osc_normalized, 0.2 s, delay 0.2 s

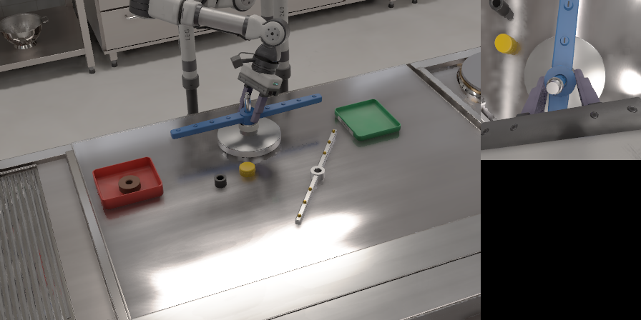R 703 -33 79, 22 -37 -90, -85 -53 0, 42. Camera 2325 -223 1152, -80 8 -60, 13 99 -4

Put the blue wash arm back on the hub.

[0.000, 0.000, 0.000, 0.000, 0.000, 0.000, -0.06]
